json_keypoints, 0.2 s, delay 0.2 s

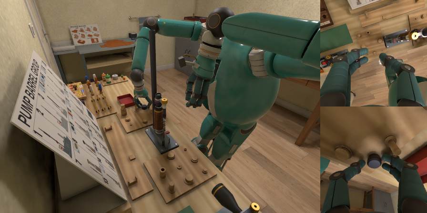R 436 -188 34, -14 -20 -97, 82 -57 0, 38, tips 0 -28 145, 12 27 146, -12 27 146. L 337 286 332, 26 -2 -97, -8 -100 0, 25, tips 0 22 145, 12 -20 147, -12 -20 146. Base. Camera 542 733 617, -19 -82 -54, -97 23 -1
{"right": {"points": [452.6, -164.1, 149.9, 412.0, -171.3, 33.5, 459.4, -204.6, 33.5], "thumb": [0.0, -28.0, 145.4], "index": [11.5, 26.9, 146.5], "middle": [-11.5, 27.2, 146.4]}, "left": {"points": [306.1, 288.8, 448.3, 335.4, 263.9, 332.4, 339.2, 308.8, 332.4], "thumb": [0.0, 21.8, 145.1], "index": [11.5, -20.4, 146.6], "middle": [-11.5, -20.4, 146.4]}, "base": [0.0, 0.0, 0.000]}

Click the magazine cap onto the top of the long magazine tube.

{"right": {"points": [452.6, -165.0, 147.1, 414.1, -173.5, 30.7, 457.7, -204.1, 30.7], "thumb": [0.0, -24.0, 145.4], "index": [11.5, 22.9, 146.4], "middle": [-11.5, 23.2, 146.4]}, "left": {"points": [306.3, 288.6, 448.1, 335.5, 263.8, 332.2, 339.3, 308.4, 332.2], "thumb": [0.0, 21.9, 145.1], "index": [11.5, -20.0, 146.5], "middle": [-11.5, -20.3, 146.4]}, "base": [0.2, 0.0, 0.000]}
